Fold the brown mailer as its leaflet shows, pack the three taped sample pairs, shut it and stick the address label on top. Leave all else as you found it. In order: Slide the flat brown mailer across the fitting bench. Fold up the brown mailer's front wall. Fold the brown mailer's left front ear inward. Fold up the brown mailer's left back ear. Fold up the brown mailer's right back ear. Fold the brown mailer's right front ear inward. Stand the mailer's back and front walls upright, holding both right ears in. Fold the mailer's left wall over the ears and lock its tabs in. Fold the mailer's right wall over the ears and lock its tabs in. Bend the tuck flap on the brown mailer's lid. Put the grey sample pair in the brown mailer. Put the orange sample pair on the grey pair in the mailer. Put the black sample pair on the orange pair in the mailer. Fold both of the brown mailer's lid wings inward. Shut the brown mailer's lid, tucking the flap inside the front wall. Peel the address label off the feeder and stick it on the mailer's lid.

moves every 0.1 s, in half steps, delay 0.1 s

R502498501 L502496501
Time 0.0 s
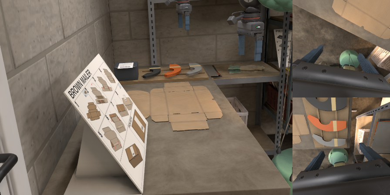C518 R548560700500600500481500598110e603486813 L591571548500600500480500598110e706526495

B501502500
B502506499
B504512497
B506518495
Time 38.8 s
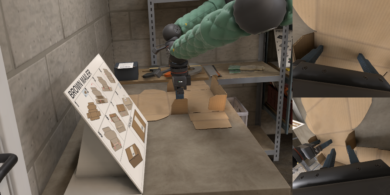C518 R526605598500584445502555584041e611526712 L526619557500600500501500600110e566519445

R501536458528500503500
R504534470527500501500
R502520485517500502500
hold
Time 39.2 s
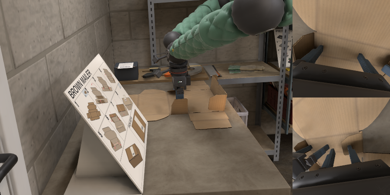C518 R526613590500592460501540592041e603526706 L526619557500600500501500600110e565519445

hold
hold
R501498498
hold
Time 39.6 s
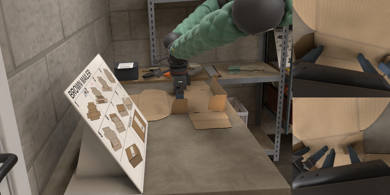C518 R526614590499593462501538593040e602526705 L526619557500600500501500600110e566519445

R501500496
R500500494
hold
hold
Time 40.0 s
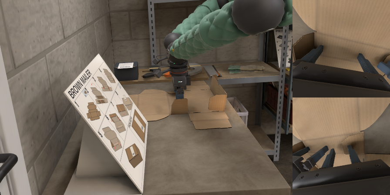C518 R526614589499593463501537593041e602526704 L526619557500600500501500600110e565519445

hold
R503506497504500499500
R503510495506500500500
R501506496506500500500
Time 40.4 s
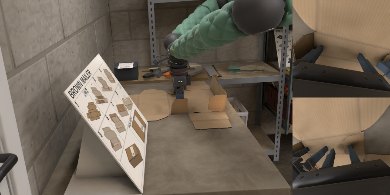C518 R526615589499594465501535594041e601526704 L526619557500600500501500600110e565519445

R502500499502500499500
R502480508496500499500
R501456520492500500500 L508512500
R503446541 L536490502500500508500
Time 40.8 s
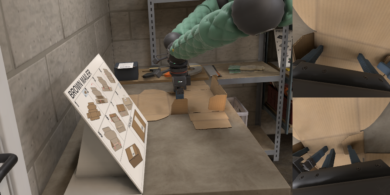C518 R525611591499593463501537593040e603524706 L526619557500600500501500600110e565518445

R504454551 L570470505500500515500
R505468555504500499500e518480520 L593480505501500518500e504490484
R510478551510500499480e510480512 L592508502501500518500e503508495
R525482568531500500500e505468509 L560526500501500512500e500522508
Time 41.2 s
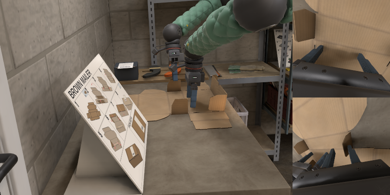C518 R526604603500594466501534594040e609519712 L542617558488599500501500600110e567516441

R544482583548500499460e502462508 L522526498
R570478574549500499500e510462514 L502518499
R596480548539500499500e517474516
R612480515525500499500e522482519
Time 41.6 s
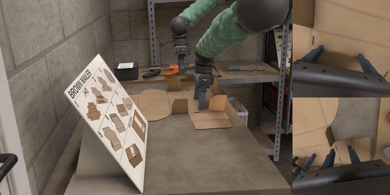C518 R540600617499600495501505600040e613511717 L545618558486599500501500600110e567517442

R619480486
R619482471
R620486469
R614500470e518506512
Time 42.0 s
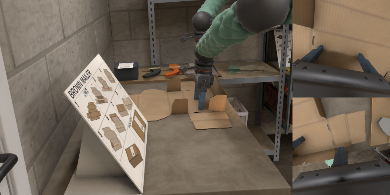C518 R564597613499600500501500600000e620510722 L545618558486599500501500600110e567517442

R605522473
R567562481
R528594490
R507584496
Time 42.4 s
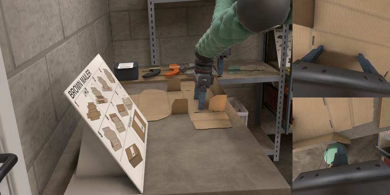C518 R578605610500600500501500600000e622513723 L545618558486599500501500600110e567517442

R503554497
R501520498
hold
hold
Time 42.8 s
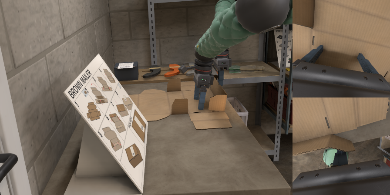C518 R579616610500600500501500600000e620520721 L545618558486599500501500600110e567517442

hold
hold
R500496500
hold
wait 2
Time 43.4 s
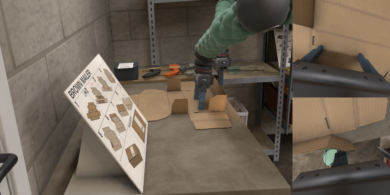C518 R579615610500600500501500600000e621519721 L545618558486599500501500600110e567517442

R489506511
R473514524
R457512533e498490501
R448504531
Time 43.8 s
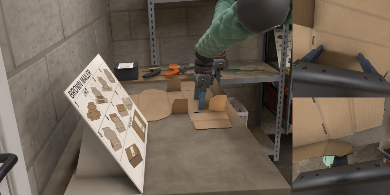C518 R573618614500600500501500600000e622519722 L545618558486599500501500600110e567517442

R446498521
R450498508
R450496491
R450496477
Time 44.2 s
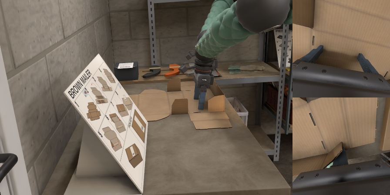C518 R562618617500600500501500600000e618518720 L545618558486599500501500600110e567517442

R456498460
R467498447
R481496445
R494496448
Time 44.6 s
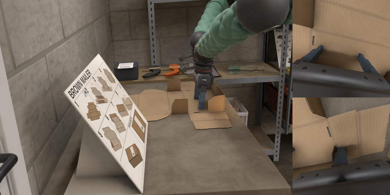C518 R554618607500600500501500600000e609520713 L545618558486599500501500600110e567517442

R509498450e461508463
R520498451
R528498459
R532498466
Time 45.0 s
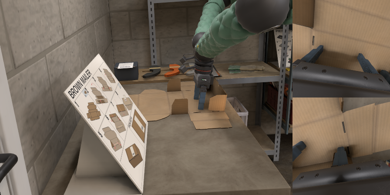C518 R557618598500600500501500600000e604520708 L545618558486599500501500600110e567517442

R528498480
R522496488
R513498494
R502498499
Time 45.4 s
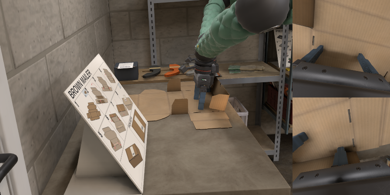C518 R562618595500600500501500600000e603522707 L545618558486599500501500600110e566517442

R478498519
R457498539
R460498557
R482496561
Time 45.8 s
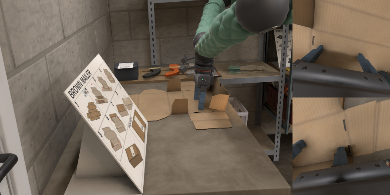C518 R555618602500600500501500600000e606521710 L545618558486599500501500600110e566517442

R498490559
R501480548501500498500
R474446532502500485500e494472500
R440418515502500468540e457458472
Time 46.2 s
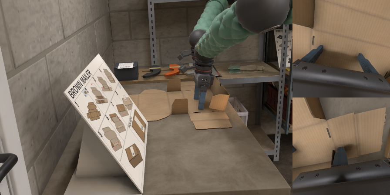C518 R553613613504600500501500600000e611517715 L545618558486599500501500600110e567517442

R417418494501500452500
R413438477500500440500
R407458466499500438500
R409476463499500444500
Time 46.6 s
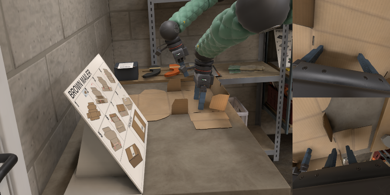C518 R534600610542591500501500600040e594513699 L545618558486599500501500600110e566517442

R428492472499500465500
R457504487501500487500
R483504498
R496500499
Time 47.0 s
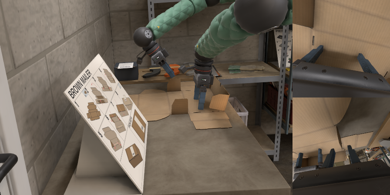C518 R523600606556583499501500600040e584516686 L545618558486599500501500600110e566517442

hold
hold
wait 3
R504498499
hold
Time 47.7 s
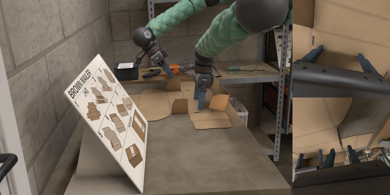C518 R523600606556583499501500600040e584516686 L545618558486599500501500600110e566517442

hold
hold
R510516499500500485500
R520536499500500471500
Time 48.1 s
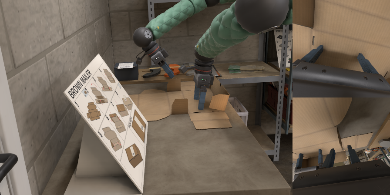C518 R524601606559581499501500600040e583517685 L545618558486599500501500600110e566517442

R524550497499500465500e472552443
R522544498499500467500e474546445
R518532497499500475500
R512518499500498485460
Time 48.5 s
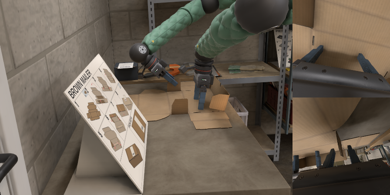C518 R528611606576565499501500600040e580526678 L545618558486599500501500600110e566517442

R506506500500500494500
R504500499501500498500
hold
hold
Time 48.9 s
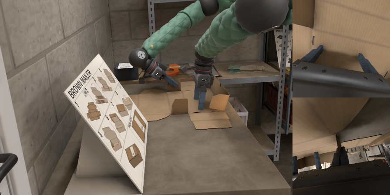C518 R528612606578563499501500600002e580527676 L545618558486599500501500600110e566517442

hold
R501496498501500502500
R504496499499500511500
R506494498500500521500
R510492499499500535500
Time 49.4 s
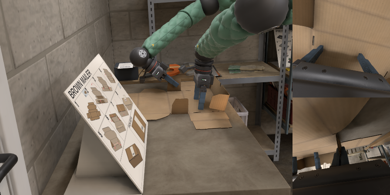C518 R529611606573569499501500600002e581525680 L545618558486599500501500600110e566517442

R514492498501500548500
R518494499501500558500
R521494500501500562500 L504508499500500500460
R523496500499500565500e549474565 L508466500500500500460
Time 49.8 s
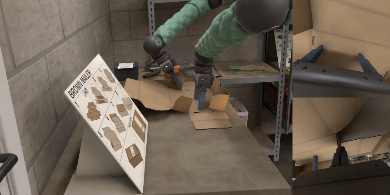C518 R532611606540591500501500600003e591518694 L545618558486599500501500600110e566517442

R525498499500500566500e550476561 L515414502500500500460
R524502497500498568500e550490555 L529380507500498500460
R524506497502498568500e548506547 L554390508501498496460
R522510498502500566500e544516538 L589424513501500489460
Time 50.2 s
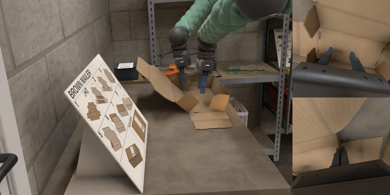C518 R536611606494600500501500600002e602514708 L551599560487599500501500600035e566507439

R518514499500500560500e537524527 L618466513500500484465
R514516498501498549500 L625502515500500484500
R512516499501498541500 L606522516500500485500
R508516498500500529500 L551556513499500490500e495546526
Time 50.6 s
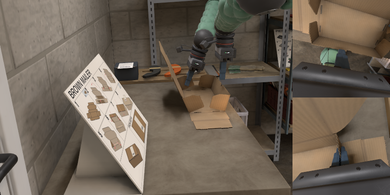C518 R539612606457590500500500600002e610519714 L575596563497600501501499600000e566509442

R508516498500500521500 L494576508e497548526
R506514498501500512500 L468554503499500498500e499532513
R504512499500500508500 L470524498
R504512499499500504500 L477500498
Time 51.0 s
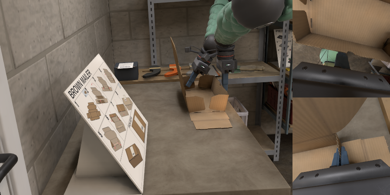C518 R540613606445583500501500600002e613522715 L571607565500600500501500600000e565515445

R504512499500500506500 L485498498
R504514499500500506500 L489496499
R504514499502500506500 L494498500
R504518499502500506500 L498498499
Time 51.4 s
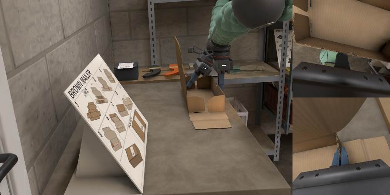C518 R540614606439579500501500600002e614525716 L569607565500600500501500600000e565515444

R504520499500500508500
R504520499499500504500 L499498498
R504518499500500500500 L504498499
R502518499 L518498499
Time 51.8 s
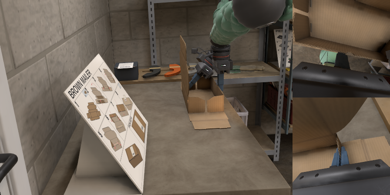C518 R540614606433574501501500600002e616527716 L569607565500600500501500600000e565515444

L532498489
L525500441e518496452
L511500391e538486398
L503500360e556486372
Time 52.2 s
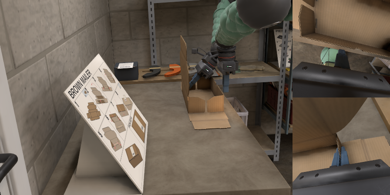C518 R540614606433574500501500600002e616527716 L573608557500600500501500600000e567515440

L503500360e564486372
L493502361e570484379
L480502367e573482388
R502518499501498496500 L456506377e567482407
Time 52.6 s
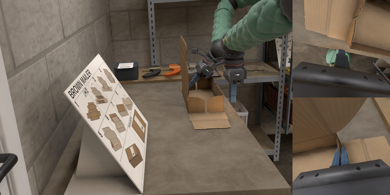C518 R540614606433574501501500600002e616527716 L572608528500600500501500600000e580511413

L431506384e560480423
L418506392e549488445
L416508399e543494453
L435504423e529494469
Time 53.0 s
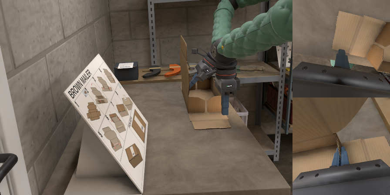C518 R540614606433574501501500600002e616527716 L557610504500600500501500600000e594507395

L465502456e511498489
L484498481
L497498497
hold
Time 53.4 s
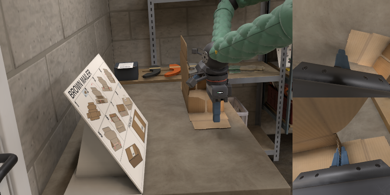C518 R540614606433574501501500600002e616527716 L550611495500600500501500600000e599506390

hold
L496520499500502500500
L491540498
L494542500500502500500
